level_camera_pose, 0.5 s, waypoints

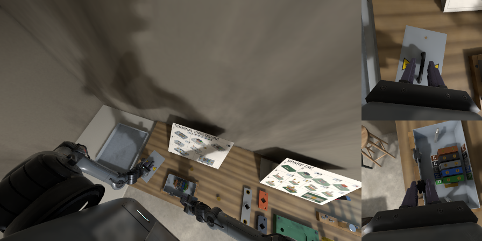R 16 979 -137, -48 86 17, 33 0 94, 24. L -238 989 86, 30 87 40, 80 0 -60, 32. Base. Camera 1018, 0 90 43, 100 0 0
R504745216452586517533500594024 L441747272530587540580500440032 B500500500

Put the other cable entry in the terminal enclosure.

R504747216453586517534501594000 L441747272530587540580500439032
